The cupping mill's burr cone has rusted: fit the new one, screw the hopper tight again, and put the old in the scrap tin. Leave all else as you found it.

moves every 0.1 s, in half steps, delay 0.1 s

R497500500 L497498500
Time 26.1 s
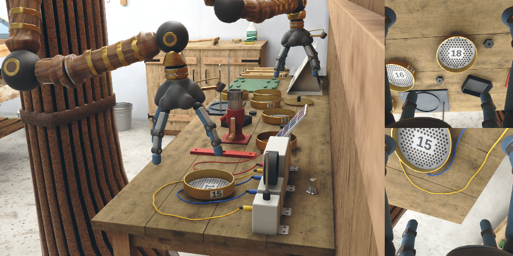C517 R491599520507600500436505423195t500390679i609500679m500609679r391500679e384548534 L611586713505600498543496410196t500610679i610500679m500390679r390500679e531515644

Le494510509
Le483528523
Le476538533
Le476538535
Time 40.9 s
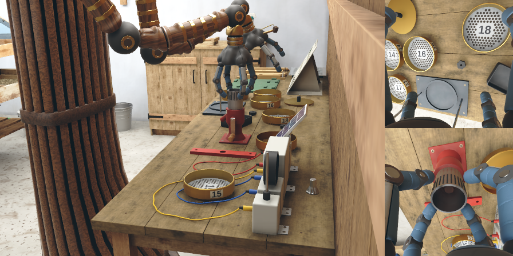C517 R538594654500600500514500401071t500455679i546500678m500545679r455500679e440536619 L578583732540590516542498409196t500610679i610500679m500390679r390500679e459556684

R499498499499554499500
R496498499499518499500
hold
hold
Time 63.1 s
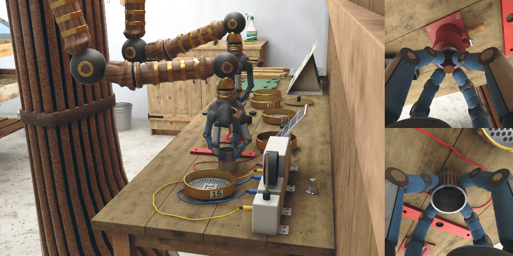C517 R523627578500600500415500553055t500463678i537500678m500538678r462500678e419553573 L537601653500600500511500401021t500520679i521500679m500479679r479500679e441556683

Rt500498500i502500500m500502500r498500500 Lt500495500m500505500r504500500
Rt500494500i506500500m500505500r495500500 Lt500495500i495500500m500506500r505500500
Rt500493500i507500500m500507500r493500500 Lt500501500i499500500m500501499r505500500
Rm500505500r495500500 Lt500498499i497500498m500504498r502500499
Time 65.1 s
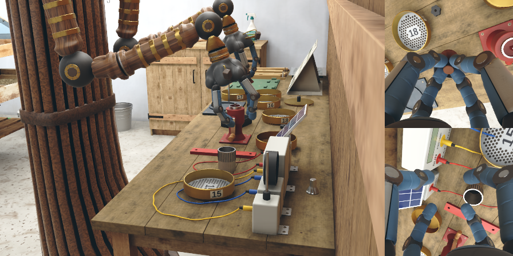C517 R534592559532594491434529569071t500455678i545500678m500545679r455500679e411555572 L554583684534594502510499401011t500515678i515499678m499484679r485500678e432554685

R562472432503518486500 L546498596508498491500
R572482439503518489500 L546500596510498493500
R580492447504516493500 L547500597510498496500
R586502456506512497500e583472481 L547500595510498499500
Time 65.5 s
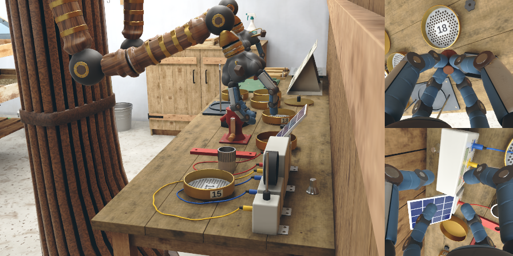C517 R549585544541591488448533579071t500455678i545500678m500545679r455500679e422552568 L564583706540591508511504401011t500515678i515499678m499484679r485500678e440556684

R588510460506512500500 L546498593510496499500
R588518466506510503500 L543498588510498499500
R578534470507508510500 L531498568507498499500
R564546476507506516500 L519498541504498499500
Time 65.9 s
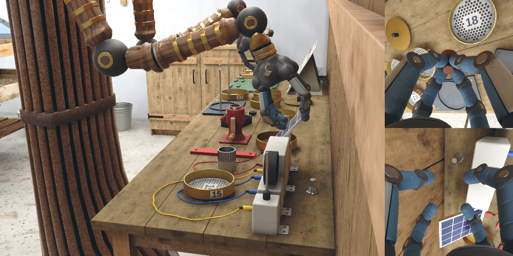C517 R569588535539592489455529585071t500455678i545500678m500545679r455500679e441544563 L575584727540591514512510401011t500515678i515499678m499484679r485500678e455556684

R541542484504502513500 L506496517
R518530493503500508500 L497496503
R501514499501500504500 Li471502480m502531479r528499480
L496496499501500499500
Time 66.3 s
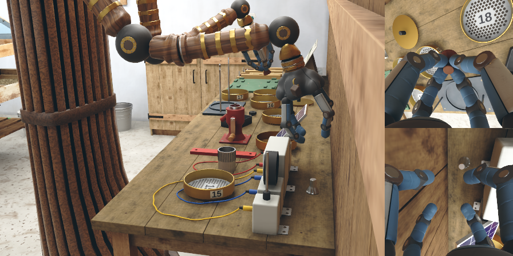C517 R580598531528596492455520587071t500455678i545500678m500545679r455500679e457534559 L578584733540590516513512402011t500515678i515499678m499484679r485500678e459556684

hold
hold
hold
hold
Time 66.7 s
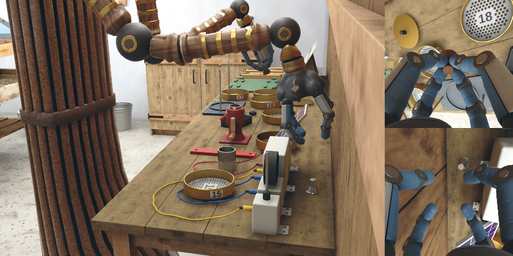C517 R579598531528596492455521587071t500455678i545500678m500545679r455500679e457534559 L578584733540590516513512402011t500515678i515500678m500485679r485500678e459556684

R499498499 L497498500
Re507502501 L497502500e506506500
Re507510501 L496510499e506514500
Re506516500 L496516499e506520500
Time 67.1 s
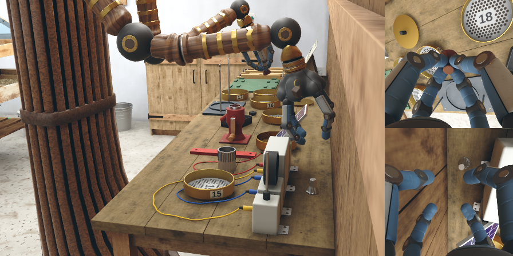C517 R580598531528596492455521587071t500455678i545500678m500545679r455500679e457535559 L578584733540590516513512402011t500515678i515500678m500485679r485500678e459556684

R497496500e507518499 L497522500e506524500
Re508524497 L497526500e506530500
Re510528499 L497530500e506534500
Re510530499 L497532500e506538500
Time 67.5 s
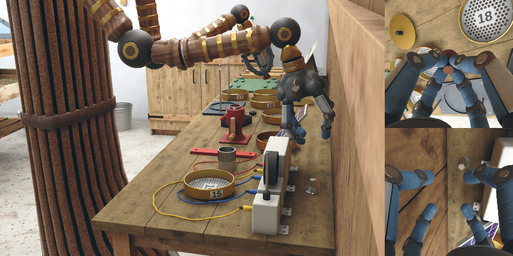C517 R580598531528596492455521587071t500455678i545500678m500545679r455500679e458542559 L578591733540590516513512402011t500515678i515500678m500485679r485500678e459564684

Re511530497 L497536500e506540500
Re513532496 L497536497e504540499
Re513530496 L496536499e504540499
Re513530496 L497536500e506538500
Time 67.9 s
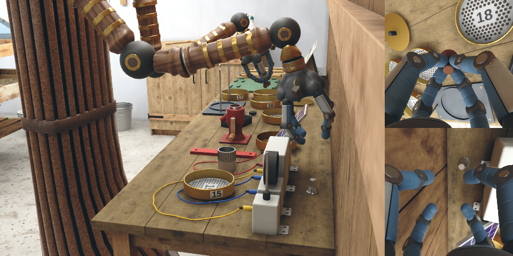C517 R580598531528596492455521587071t500455678i545500678m500545679r455500679e459548559 L578598733540590516513512402011t500515678i515500678m500485679r485500678e459571684

Re513528499 L497534500e506536500
Re513524499 L497530497e506534500
R497500500e511520497 L497526500e506530500
Re510516496 L497520500e506524500
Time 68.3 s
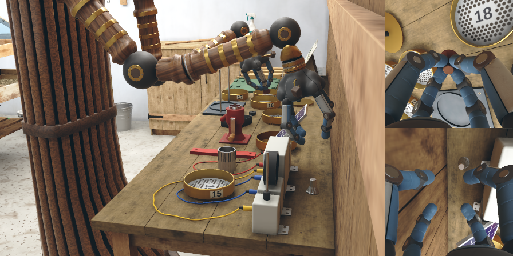C517 R580598531528596492455521587071t500455678i545500678m500545679r455500679e461557559 L578607732540590516513512402011t500515678i515500678m500485679r485500678e459581684

L497514500e503518500
L496510499e503510500
L497504497i471503481r528499481e504504499
hold
